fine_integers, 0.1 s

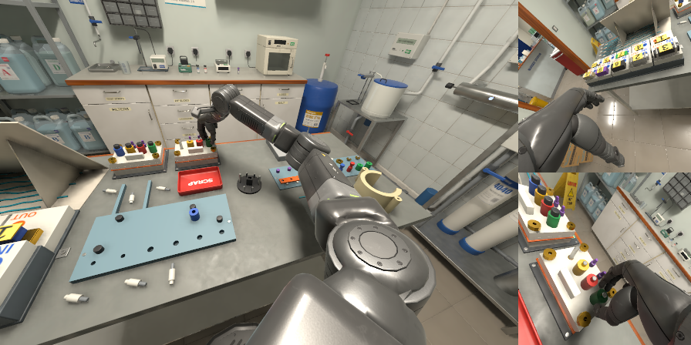R 652 -408 90, 4 0 -100, 100 0 4, 31, tips 15 24 124, 23 69 125, 7 70 126, -10 40 66, -22 40 59. L 261 523 329, 0 0 -100, -100 0 0, 96, tips 15 12 123, 21 -106 124, 4 -106 125, -13 -107 122, -28 -104 102. Base. Head -48 38. Camera 100 -64 474, 46 -59 -66, -74 -67 8
65235,-40840,9027,22033,21983,360,3057,1514,2398,12406,2337,6934,12497,689,6976,12574,-1012,4004,6558,-2196,3978,5868,26092,52253,32937,22198,-22167,-37,9600,1506,1200,12308,2108,-10566,12423,400,-10619,12530,-1253,-10691,12154,-2813,-10437,10222,0,0,0,-8407,6554

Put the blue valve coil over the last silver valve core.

65192,-40727,9765,22027,21980,354,3021,1533,2407,12408,2334,6942,12495,686,6984,12571,-1019,4042,6599,-2194,4023,5809,26079,52266,32935,22195,-22166,-41,9600,1506,1200,12308,2108,-10565,12424,400,-10618,12530,-1253,-10691,12154,-2813,-10437,10222,-3,1,-1,-8404,6553
